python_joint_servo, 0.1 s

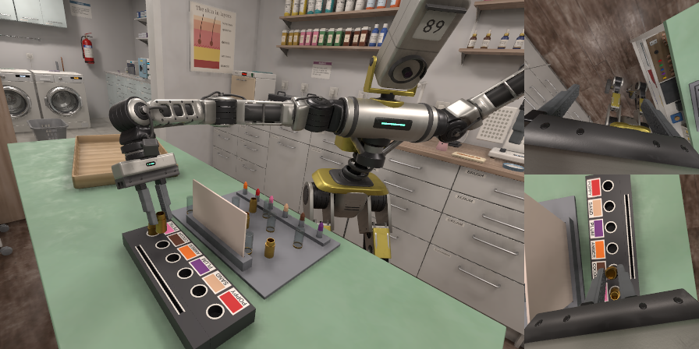R joints 74 84 -68 56 -70 87 -74, 403 -609 100, 30 30 -91, 72 -70 0, 21. L joints -17 136 46 110 138 -92 46, 337 222 305, 0 0 -100, 0 -100 0, 110. Torso joints 326. Base. Camera 884 -457 398, -92 9 -37, 6 99 9
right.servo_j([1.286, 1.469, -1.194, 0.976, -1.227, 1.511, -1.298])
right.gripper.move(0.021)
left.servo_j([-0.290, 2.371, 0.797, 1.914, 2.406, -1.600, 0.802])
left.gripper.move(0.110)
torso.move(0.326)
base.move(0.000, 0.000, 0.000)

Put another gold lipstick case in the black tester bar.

right.servo_j([1.278, 1.470, -1.197, 0.979, -1.221, 1.501, -1.300])
right.gripper.move(0.000)
